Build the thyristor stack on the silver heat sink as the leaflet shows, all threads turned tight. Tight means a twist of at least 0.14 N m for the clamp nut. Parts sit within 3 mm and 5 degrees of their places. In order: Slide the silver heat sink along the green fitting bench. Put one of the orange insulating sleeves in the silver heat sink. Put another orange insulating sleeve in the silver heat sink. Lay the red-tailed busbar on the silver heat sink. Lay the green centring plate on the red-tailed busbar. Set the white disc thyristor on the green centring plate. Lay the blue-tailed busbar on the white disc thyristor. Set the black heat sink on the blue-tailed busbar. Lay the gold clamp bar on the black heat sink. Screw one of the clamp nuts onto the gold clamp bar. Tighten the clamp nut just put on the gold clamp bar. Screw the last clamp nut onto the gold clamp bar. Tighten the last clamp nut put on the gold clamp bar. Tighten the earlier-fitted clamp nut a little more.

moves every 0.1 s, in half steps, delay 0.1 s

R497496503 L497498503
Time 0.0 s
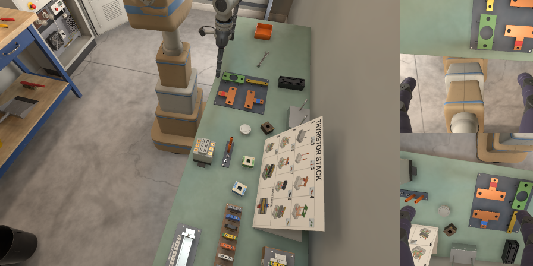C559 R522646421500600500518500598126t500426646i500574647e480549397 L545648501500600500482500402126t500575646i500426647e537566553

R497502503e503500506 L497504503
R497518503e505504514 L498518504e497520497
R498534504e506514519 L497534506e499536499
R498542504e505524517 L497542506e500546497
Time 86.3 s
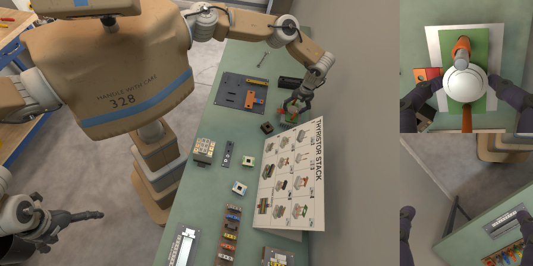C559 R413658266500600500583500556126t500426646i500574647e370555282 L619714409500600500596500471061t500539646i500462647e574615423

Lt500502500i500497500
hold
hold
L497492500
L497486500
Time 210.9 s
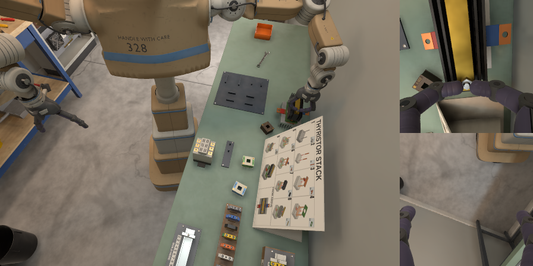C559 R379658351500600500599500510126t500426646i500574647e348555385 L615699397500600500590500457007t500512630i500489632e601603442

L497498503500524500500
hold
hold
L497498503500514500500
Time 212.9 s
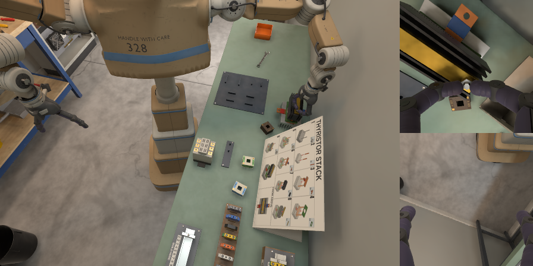C559 R379658351500600500599500510126t500426646i500574647e348555385 L615699397500600500530500405007t500512630i500489632e601603442

L497498503499524499500
hold
hold
L497498503500516500500
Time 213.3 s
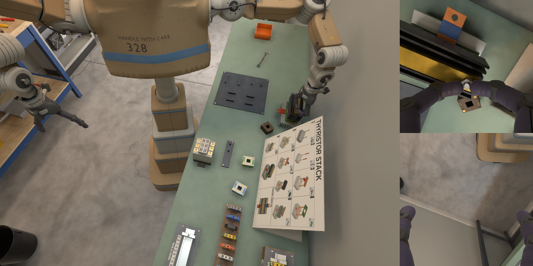C559 R379658351500600500599500510126t500426646i500574647e348555385 L615699397500600500517500401007t500512630i500489632e601603442

L497498503500530500500
L497498503500538500500
L497498503500538500500
L497498503500538500500
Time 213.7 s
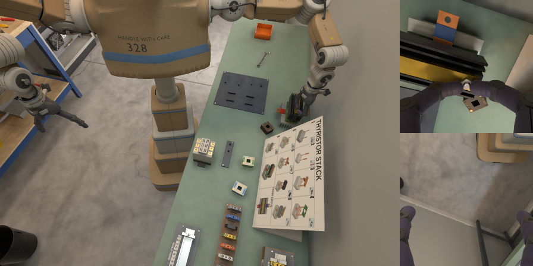C559 R379658351500600500599500510126t500426646i500574647e348555385 L615699397500600500497500400007t500512630i500489632e601603442

L497498503500536500500
L497498503500524500500
hold
hold
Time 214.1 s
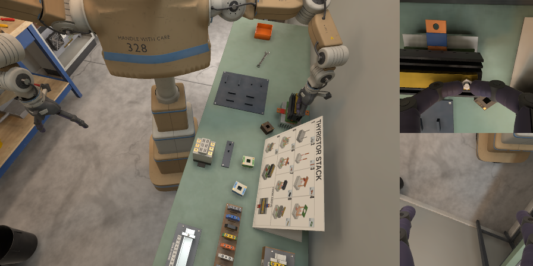C559 R379658351500600500599500510126t500426646i500574647e348555385 L615699397500600500476500403007t500512630i500489632e601603442

hold
L497498503500516500500
L498498504500532500500
L498498504500538500500
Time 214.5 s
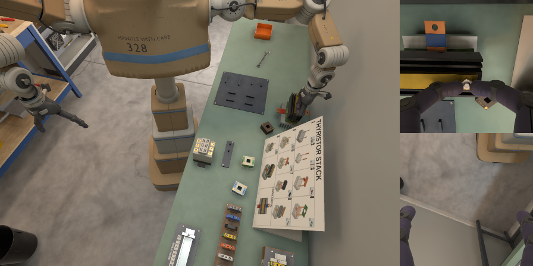C559 R379658351500600500599500510126t500426646i500574647e348555386 L615699397500600500469500405007t500512630i500489632e601603442

L498498504500538500500
L498498504500540500500
L498498504500538500500
L498498504500522500500
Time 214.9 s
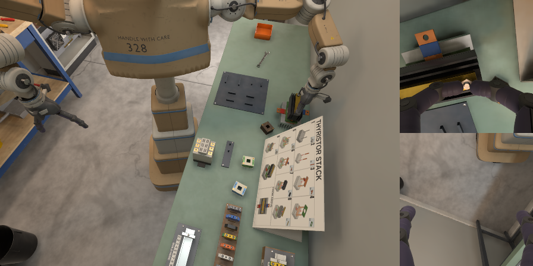C559 R379658351500600500599500510126t500426646i500574647e348555386 L615699397500600500445500417007t500512630i500489632e601603442

hold
L497498503500502500500
hold
hold
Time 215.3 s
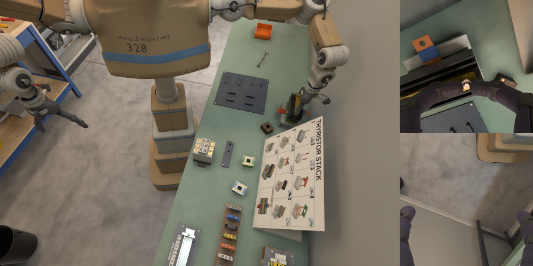C559 R379658351500600500599500510126t500426646i500574647e348555386 L615699397499600500439500420007t500512630i500489632e601603442

L498498504499516499500
L498498504499532499500
L498498504500540500500
L498498504500538500500
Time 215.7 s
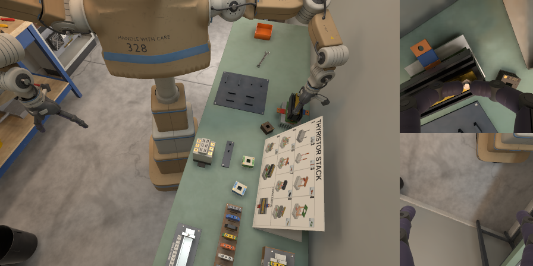C559 R379658351500600500599500510126t500426646i500574647e348555386 L616699397500600500427500432007t500512630i500489632e601603442

L498498504500538500500
L498498504500538500500
L498498504500526500500
hold
